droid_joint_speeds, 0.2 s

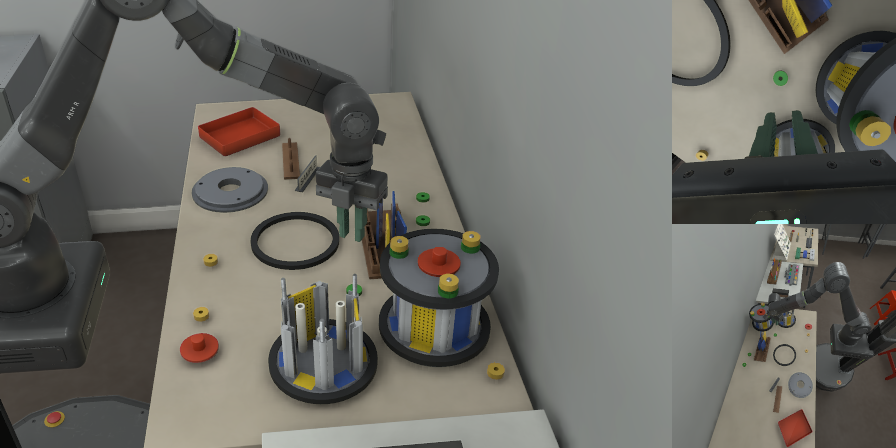R joints -7 46 73 0 61 127, 632 3 156, 0 0 -100, 87 -50 0, 18. Torso joints 445. Base. Camera 545 -994 903, 5 81 -59, 100 -7 -2

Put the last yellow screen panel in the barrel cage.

[-0.20, 0.26, -0.47, -0.01, 0.21, -0.50, 0.84, 0.000, 0.000, 0.000, 0.00]
